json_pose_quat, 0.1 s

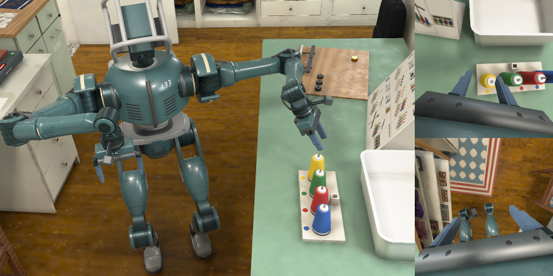R 392 -140 209, 0 0 -100, 0 -100 0, 110. L 388 529 166, 28 41 -87, 82 -57 -1, 53. Base. Camera 1462 -51 1168, -76 14 -63, 23 97 -7
{"right": {"position": [0.392, -0.140, 0.209], "rotation": [0.000, -1.000, 0.000, 0.001], "gripper": 0.110}, "left": {"position": [0.388, 0.529, 0.166], "rotation": [0.122, -0.856, -0.448, -0.227], "gripper": 0.053}, "base": [0.000, 0.000, 0.000]}

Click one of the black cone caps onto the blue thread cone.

{"right": {"rotation": [0.000, -1.000, 0.000, 0.000]}, "left": {"position": [0.337, 0.551, 0.157], "rotation": [0.116, -0.869, -0.421, -0.231]}}
